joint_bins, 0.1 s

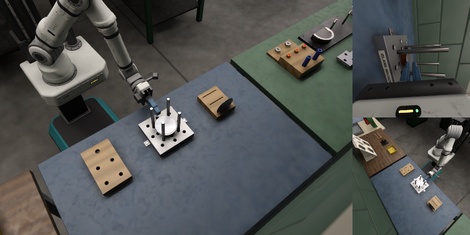R joints -35 34 133 42 -69 82, 583 199 75, 98 -7 -20, 20 -3 98, 7. Torso joints 455. Base. Camera 1067 -144 960, -39 37 -84, 65 76 2

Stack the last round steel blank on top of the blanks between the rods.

126 121 128 127 145 131 24 128 128 128 128
